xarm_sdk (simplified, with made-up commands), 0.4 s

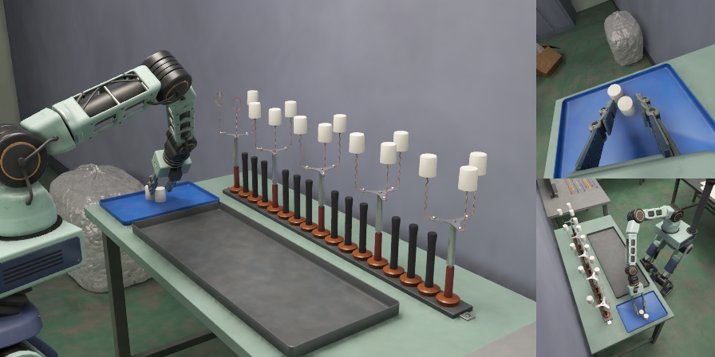R 635 346 51, 22 68 -70, 95 -32 -1, 43. Base. Camera -505 -1156 696, 70 64 -32, 67 -74 -2
arm.set_servo_cartesian([635.1, 345.6, 51.1, -179.1, -45.3, 70.4])
arm.set_gripper_position(267)
base.move(0.0, 0.0, 0.0)

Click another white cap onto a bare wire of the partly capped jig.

arm.set_servo_cartesian([634.7, 346.5, 44.8, -178.9, -44.8, 69.8])
arm.set_gripper_position(21)
base.move(0.0, 0.1, 0.0)
